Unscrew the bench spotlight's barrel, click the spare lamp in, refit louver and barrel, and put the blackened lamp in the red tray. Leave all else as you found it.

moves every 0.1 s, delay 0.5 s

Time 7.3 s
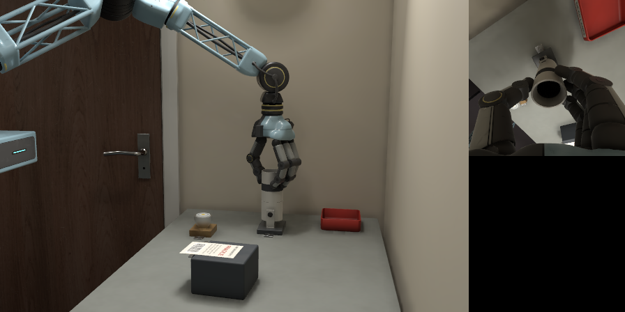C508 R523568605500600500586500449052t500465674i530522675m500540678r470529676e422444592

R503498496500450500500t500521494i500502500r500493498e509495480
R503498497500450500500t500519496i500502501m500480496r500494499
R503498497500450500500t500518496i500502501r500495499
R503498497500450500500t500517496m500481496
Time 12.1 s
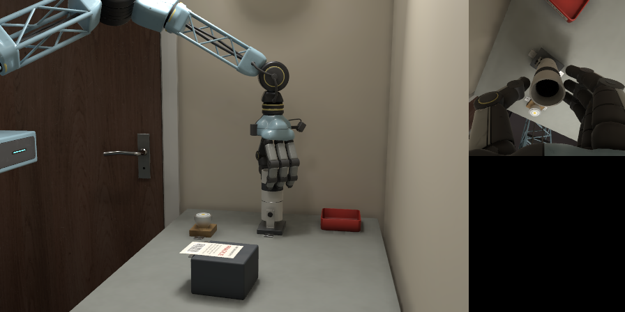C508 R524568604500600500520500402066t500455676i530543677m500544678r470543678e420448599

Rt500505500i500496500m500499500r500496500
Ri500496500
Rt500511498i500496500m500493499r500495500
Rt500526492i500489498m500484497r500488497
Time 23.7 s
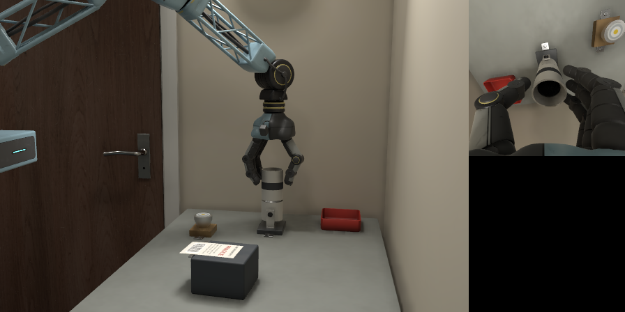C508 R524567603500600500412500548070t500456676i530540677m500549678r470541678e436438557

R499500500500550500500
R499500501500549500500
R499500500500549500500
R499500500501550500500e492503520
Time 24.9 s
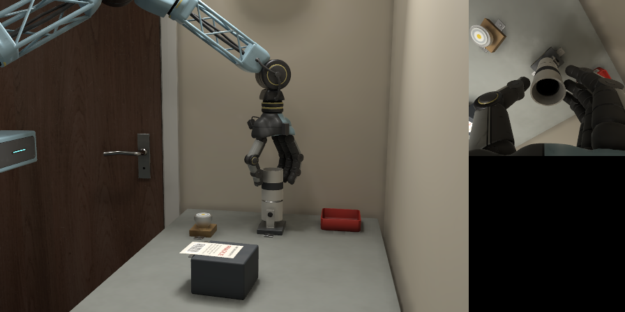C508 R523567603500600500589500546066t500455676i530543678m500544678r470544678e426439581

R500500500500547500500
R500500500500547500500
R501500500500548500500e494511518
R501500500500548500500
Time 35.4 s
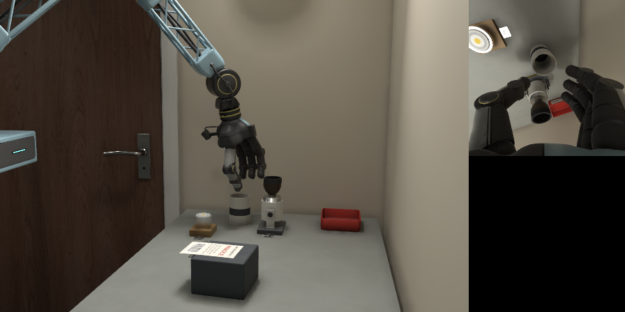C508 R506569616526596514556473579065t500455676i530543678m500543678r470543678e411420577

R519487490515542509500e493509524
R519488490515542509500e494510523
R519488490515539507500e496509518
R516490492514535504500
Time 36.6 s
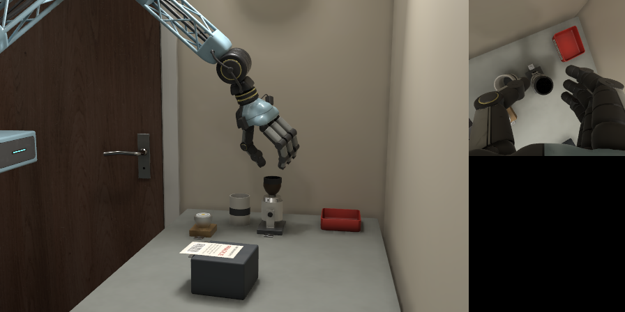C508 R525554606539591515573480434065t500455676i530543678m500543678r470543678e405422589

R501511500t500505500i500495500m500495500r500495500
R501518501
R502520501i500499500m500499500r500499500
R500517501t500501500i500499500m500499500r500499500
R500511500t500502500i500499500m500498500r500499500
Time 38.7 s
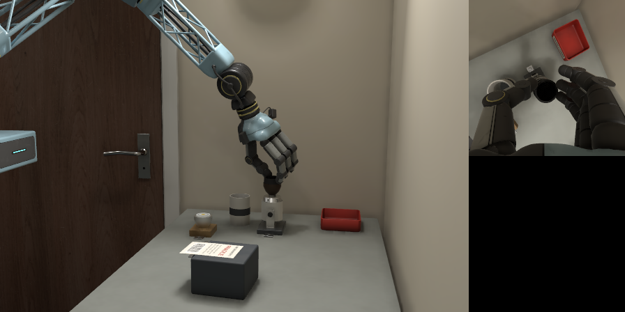C508 R526564606540590516570481431034t500470675i530529677m500528678r470532678e410426589

R491514462501504501500e508494479
R492527462500504501500e517500476
R493538466500504501500e524506475
R493544471500505500500
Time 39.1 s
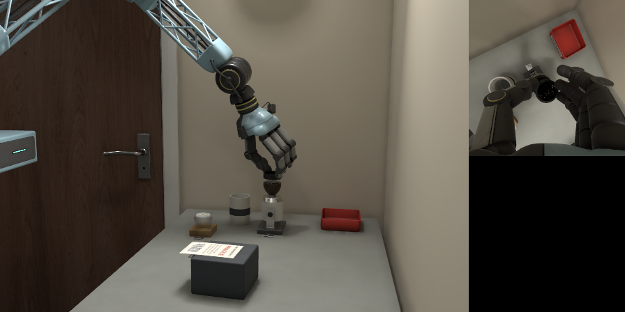C508 R525560603540590515569481431031t500471675i530527677m500525677r470532679e408423587

R493547474499505500500
R494544477499504500500e531516468
R496538483500503500500e529515464
R497532487
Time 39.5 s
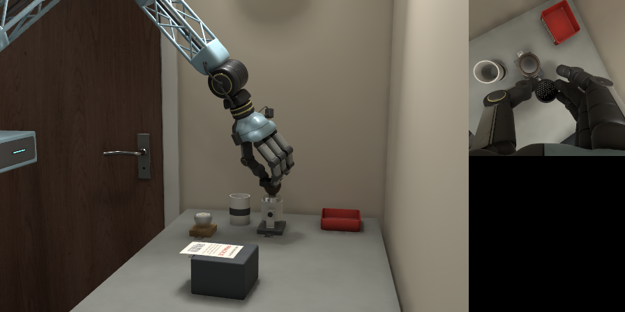C508 R521566586540591513565482427030t500471675i530526677m500524677r470532678e414421576

R497527491500501500500
R499523494
R499517498500501500500
R500510499
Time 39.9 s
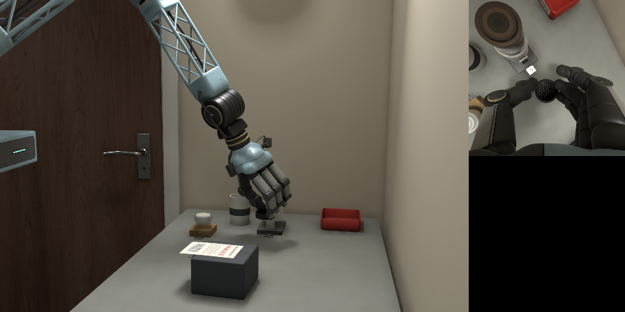C508 R518585576541591510561481423030t500471675i530526677m500524677r470532678e426427563

R500504500
R500501500
hold
hold
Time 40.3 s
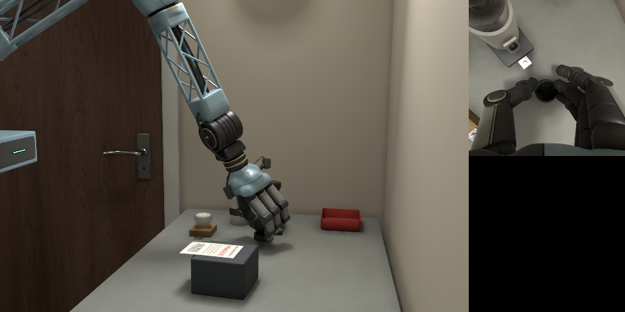C508 R517596573541591509559481422030t500471675i530526677m500524677r470532678e434433550

R500501500
R500502500
hold
hold
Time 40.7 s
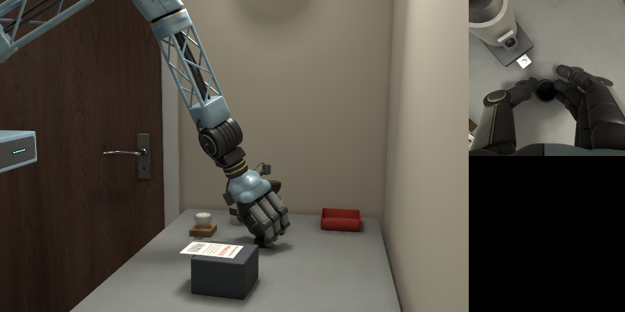C508 R517598573541591509559481421030t500471675i530526677m500524677r470532678e435434549

R500501500t500503499r500496499
R500500500t500499500r500499500
Ri500501500m500501500r500501500
Rt500499500
Rt500499500i500502500m500502500r500501500
Rt500498500i500502500m500502500
Rt500494500i500506500m500506500r500504500
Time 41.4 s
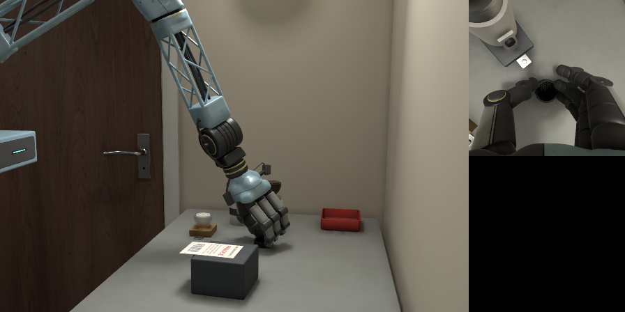C508 R517598573541591509559481421029t500471675i530526677m500524677r470532678e435434549

Rt500495500i500503500m500503500r500503499
Rt500491500i500506500m500508500r500505499
R500500500t500488501i500507501m500509501r500504500
Rt500488501r500502500
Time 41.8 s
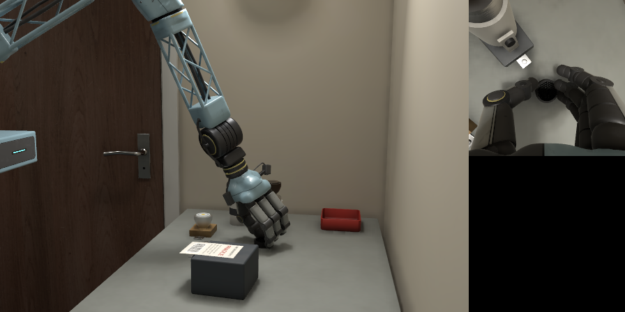C508 R518598573541591509559481421031t500471675i530527677m500525677r470534678e435434549

Rt500489501
Rt500491501i500502500r500499500
R500499500t500489501i500504500m500504500r500502500
R500494501t500486501i500507500m500507500r500505500
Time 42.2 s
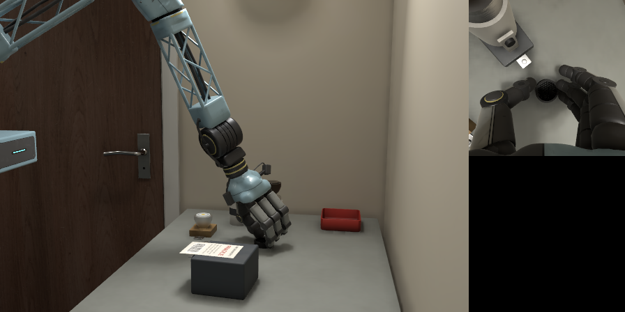C508 R518598573541591509559481421040t500467675i530531677m500530677r470537678e435434549

R500489502t500488501
R500484504500499501500t500498500
R500482505t500505500i500502500
R501478508500499501500e479490538
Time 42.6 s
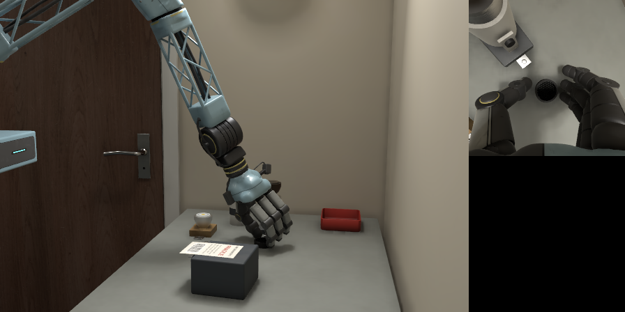C508 R518597573541591509559481421056t500458675i530538678m500538678r470539678e435434549

R502470511t500505500e474487537
R503459516500499501500e469485538
R503453522501499502500e466485538
R504454525501498503500
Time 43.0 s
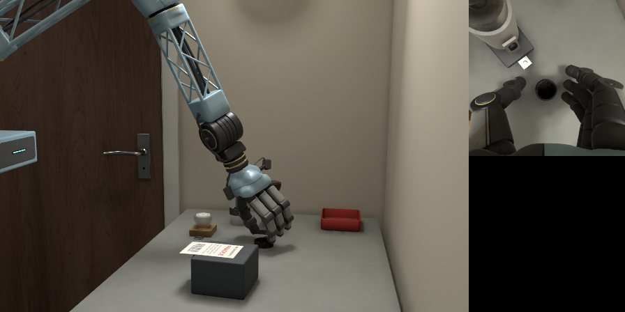C508 R518594573541591510559482422074t500447676i530543678m500544678r470544678e432431555

R506461528499498505500
R507468531497498509500e482508538
R507477534495499515500e494521536
R508484533493499519500e507532532
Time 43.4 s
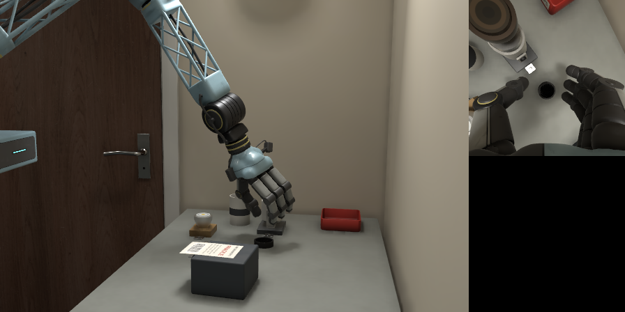C508 R519581578539591511561483422068t500452676i530544678m500544678r470544678e422426570

R507492529493499519500
R506497524494499516500
R504500516496499512500
R503500509497500508500
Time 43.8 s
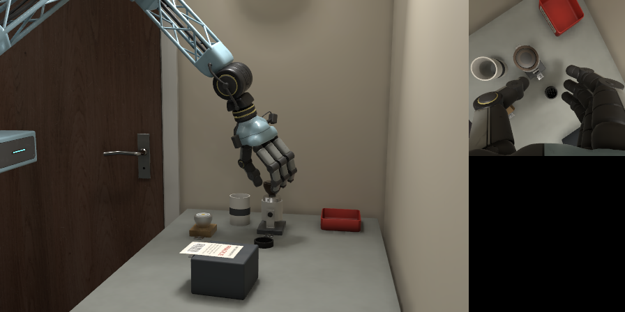C508 R521563591529595511564489424068t500453676i530544678m500544678r470544678e410426588

R501500505499500504500
hold
hold
hold
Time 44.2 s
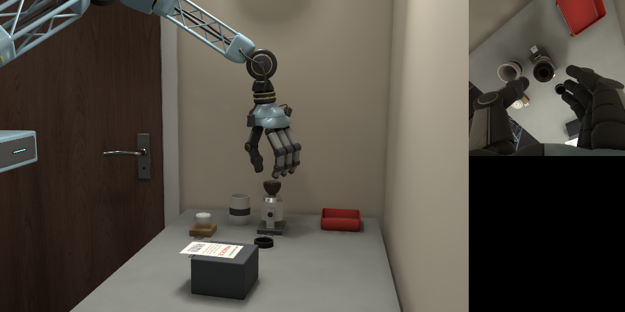C508 R523559601507600503566497425068t500453676i530544678m500544678r470544678e415437595

R501506500t500503500i500497500m500497500r500498500
R501513500t500509499i500495500m500495500r500496500
R501520500t500501500i500499500m500499500r500499500
R501522500t500505500i500497500m500497500r500497500
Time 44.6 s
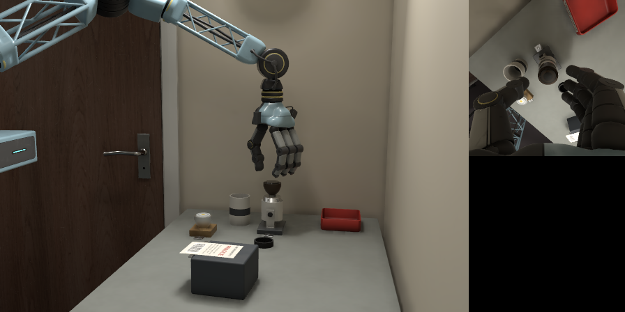C508 R523559604500600500567500426068t500453676i530544678m500544678r470544678e418442596

R500519500t500499500i500501500m500501500r500500501
R500513500t500502500i500498500m500498500r500499500
R500506500t500504500i500495500m500495500r500496500
R500503500r500495500
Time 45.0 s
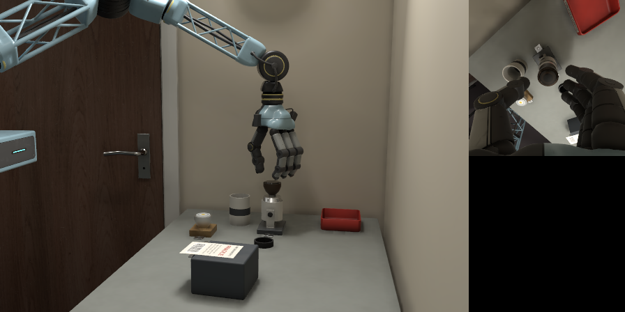C508 R523562604500600500567500426063t500456676i530542678m500542678r470543678e419443596

Rt500501500i500499500m500499500r500499500
Rt500510498i500495499m500495499r500495499
Rt500501500i500498500m500499500r500498500
Rt500507499i500496499m500495499r500496499
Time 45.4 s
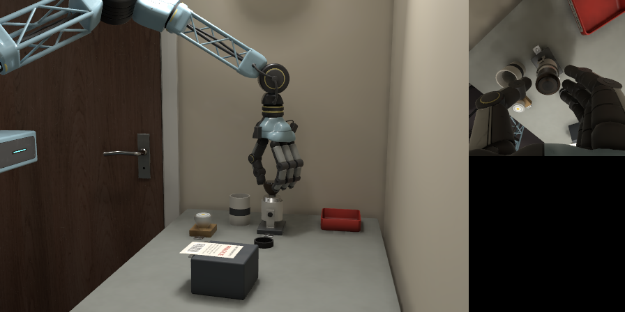C508 R524570604500600500567500426060t500458676i530541678m500541678r470541678e421447597

Rt500500501i500499500m500499500r500499500
Rt500504501i500496500r500496500
Rt500499501i500493501r500493501
Ri500490500r500490500
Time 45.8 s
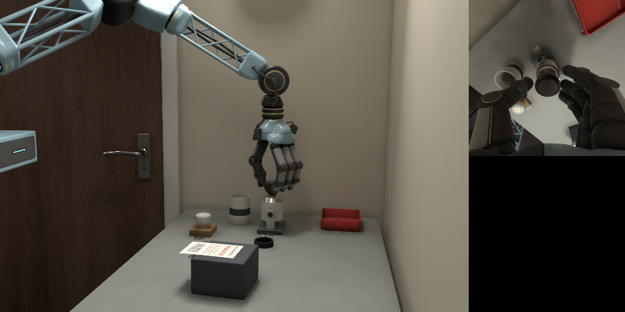C508 R524570604500600500567500426049t500464675i530536678m500536678r470536678e422447597

Ri500489500r500489500
Rt500501500i500498500r500493500
Rt500517495i500496498m500491498r500496498
Rt500531488i500489495m500483496r500490495
Rt500541481i500482493m500476493r500484493
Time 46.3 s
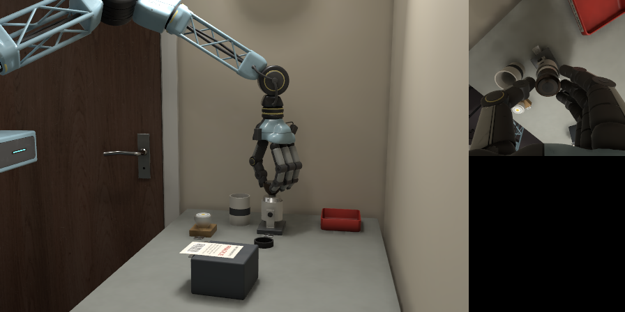C508 R524570604500600500567500426048t500465676i530528678m500536678r470529678e422447597

R501498499t500537482i500486495m500475493
R501496498t500538482m500470492r500483494
R502492498i500493498
R502489498
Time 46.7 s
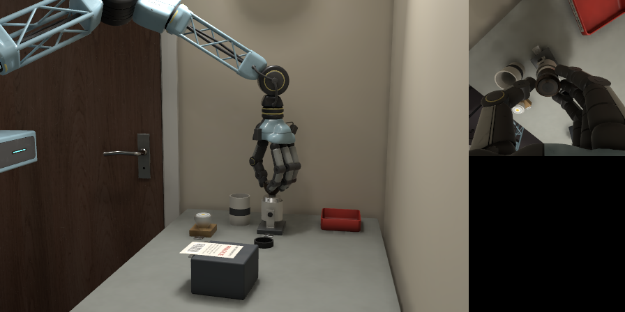C508 R524571604500600500567500426044t500468676i530522677m500536678r470522677e422447597

R501483498m500469491
R501484498
R500485500
R499487500e496497502
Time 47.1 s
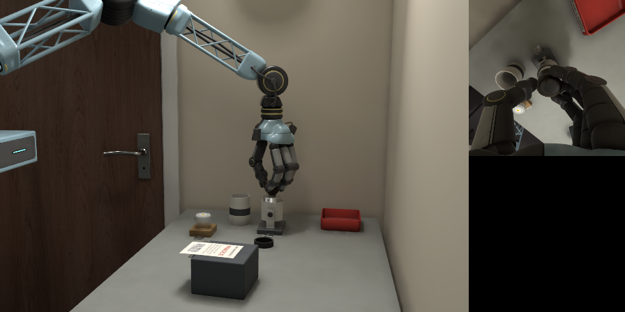C508 R523571605500600500567500426042t500471675i530513674m500537678r470520676e421447597

R499492500e497499503
hold
hold
hold
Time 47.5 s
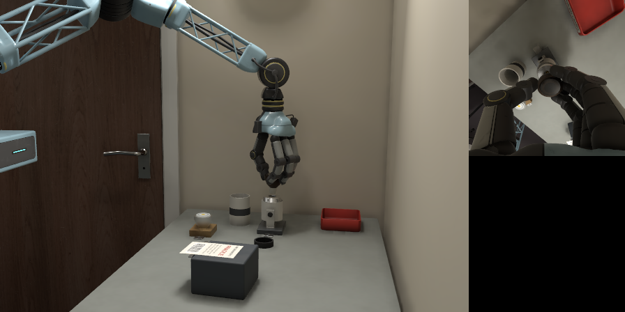C508 R524564604500600500567500426042t500473674i530514674m500538679r470520676e420444596

R504498495
R510497490499501500500
R517500481499503500500
R523505476499504500500
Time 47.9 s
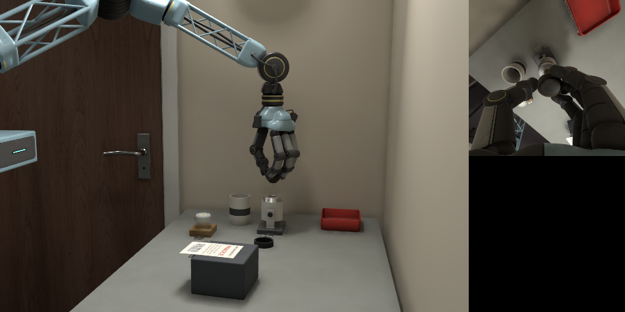C508 R524562604500600500567500426042t500473674i530514674m500538679r470520676e419444596

R528513471500505499500t500535484i500491497m500467490
R530521468500505499500
R529529468499505499500
R529533470499505499500
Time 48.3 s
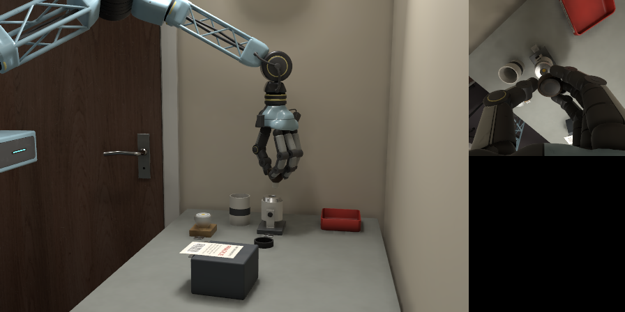C508 R526561602500600499566500425042t500473674i530514674m500538679r470520676e420444596

R527535472499506498500
R525535473499505498500r500484494
R520533479500504499500
R515530484500503499500e513528492
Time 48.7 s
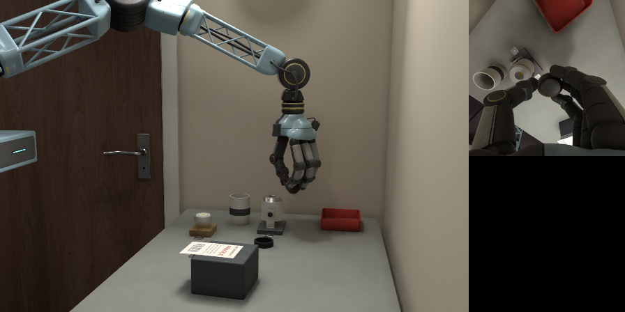C508 R538568589500600499561499421042t500472674i530513675m500538679r470520676e429452590

R509524491
R503517497
R501509500
R500505499
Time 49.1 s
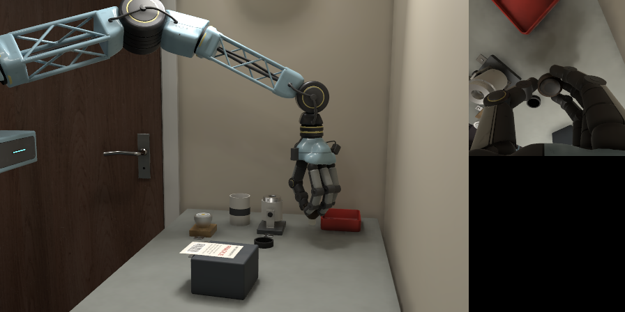C508 R548582578501600497555497416042t500473674i530513675m500538679r470520676e440466583

hold
R499501500
hold
hold
